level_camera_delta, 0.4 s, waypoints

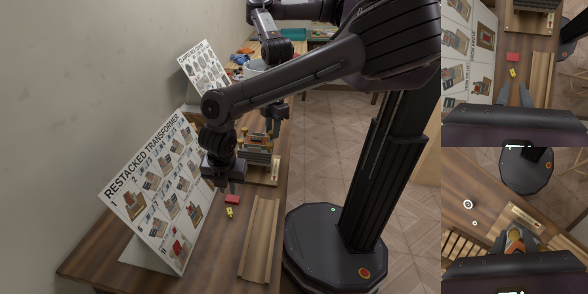R 161 477 767, 0 100 0, 42 0 -91, 34. L -8 487 497, 7 96 25, 96 0 -27, 20. Base. Camera 629, -3 57 82, 100 6 0

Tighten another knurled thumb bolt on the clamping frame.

R500500500500455500499 L500500500500500500500 B500500500
